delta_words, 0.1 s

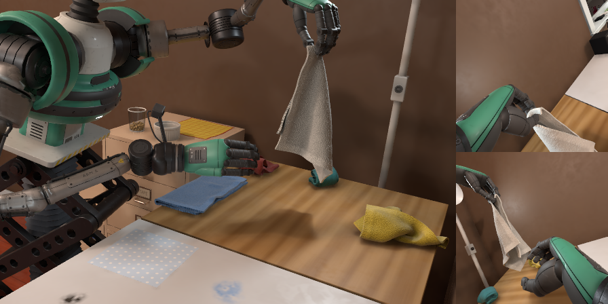R 58 341 976, 76 28 59, 65 -41 -64, 38, tips 15 20 125, 21 73 125, 4 74 125, -12 74 121, -28 76 109. L 190 110 1002, 19 95 -24, -58 30 76, 0, tips 18 -43 122, 20 -59 125, 4 -56 124, -13 -53 122, -27 -54 109. Base. Camera 670, 2 33 94, 100 -7 0

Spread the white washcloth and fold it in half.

R right 6 up 4 away 1 tipaway 7 cw 4 tipright 3 close 5t500505499i500500500m500498500r500499500l500499500 L right 0 close 1t500486494i500512496m500504499r500500500l500500500 B500500500
